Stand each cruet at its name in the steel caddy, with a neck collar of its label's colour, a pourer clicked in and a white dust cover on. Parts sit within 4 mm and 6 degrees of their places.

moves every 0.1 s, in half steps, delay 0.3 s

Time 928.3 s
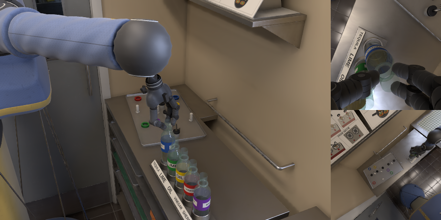C530 R498668520523597511567476570015t500481676i515518677m485519677e484551409

R500498500t500524489i500484494m500484494
R499502501
R497504503
R497506503
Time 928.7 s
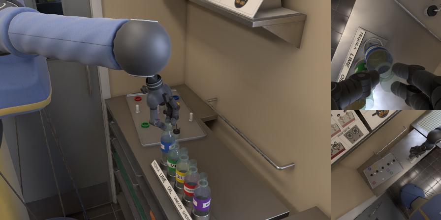C530 R498668520522597511568476570015t500481676i515518677m485519677e484551408

R496506501
R496508501
R496506501
R496506501
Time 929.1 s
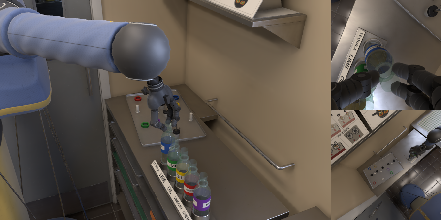C530 R499670520521597512568476570015t500481676i515518677m485519677e484552408

R496506501
R496508501
R496506501
R499506501
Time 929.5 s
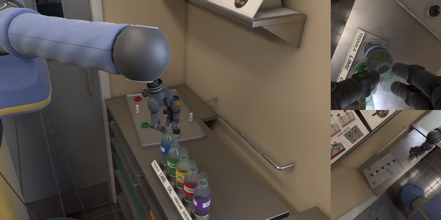C530 R498672520522597512568476570015t500481676i515518677m485519677e484553408

R499506501
R496508501
R496506501
R497504500
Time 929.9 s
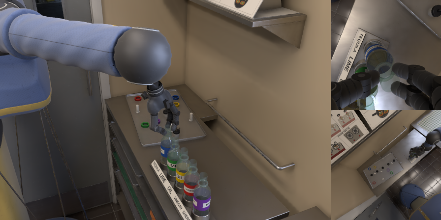C530 R498675520521597512568476570015t500481676i515518677m485519677e484555409

R497502500
R496502501
R496502501
R497502503e494502492
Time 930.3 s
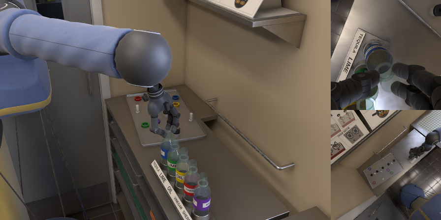C530 R498677520522597512568476570015t500481676i515518677m485519677e484556409

R499504501e494502492
Re494504492
R499496501
hold
